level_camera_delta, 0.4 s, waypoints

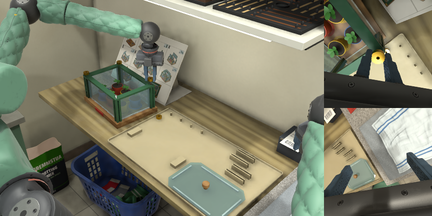R 379 612 674, 15 94 31, 39 23 -89, 110. L -53 745 1375, 0 100 0, 98 0 -19, 24. Base. Camera 920, 0 55 84, 100 0 0

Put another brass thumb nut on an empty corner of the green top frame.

R500500500 L500506499500500500476 B500500500
